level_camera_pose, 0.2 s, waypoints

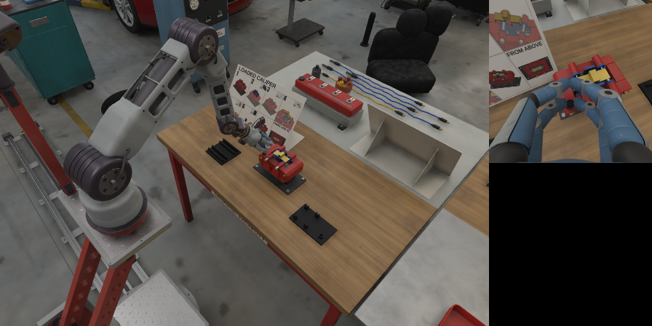R 89 985 1008, 63 73 26, 39 -1 -92, 0, tips 19 -7 146, 18 6 146, -18 12 147, -18 -13 146. Base. Camera 1149, 0 74 67, 100 1 0
R522746502563573526539499408000t500500500i500500500m500500500r500500500 B500500500

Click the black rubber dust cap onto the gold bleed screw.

R522745502563573527539500408011t500492500i500510500m500504499r500497499
